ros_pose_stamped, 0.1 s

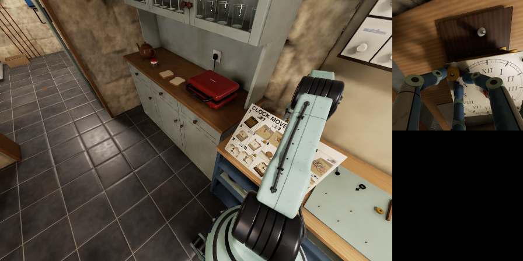R 160 -650 909, 1 0 -100, -69 72 -1, 27, tips 0 -29 148, 13 12 145, -14 11 145. Base. Camera 35 158 1529, 51 -42 -75, -64 -77 0
pose: {position: {x: 0.1601, y: -0.6499, z: 0.9092}, orientation: {x: -0.374, y: 0.927, z: -0.002, w: 0.005}}
gripper: {position: 0.0266}
thumb: {thumb_x: 0.0000, thumb_y: -0.0293, thumb_z: 0.1483}
index: {index_x: 0.0125, index_y: 0.0117, index_z: 0.1445}
middle: {middle_x: -0.0137, middle_y: 0.0109, middle_z: 0.1449}
base: {forward: 0.0000, left: 0.0000, turn_left: 0.000}

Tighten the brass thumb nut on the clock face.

pose: {position: {x: 0.1514, y: -0.6449, z: 0.9085}, orientation: {x: -0.374, y: 0.928, z: 0.006, w: 0.002}}
gripper: {position: 0.0076}
thumb: {thumb_x: 0.0000, thumb_y: 0.0037, thumb_z: 0.1323}
index: {index_x: 0.0122, index_y: 0.0116, index_z: 0.1444}
middle: {middle_x: -0.0137, middle_y: 0.0110, middle_z: 0.1449}
base: {forward: 0.0000, left: -0.0001, turn_left: 0.000}
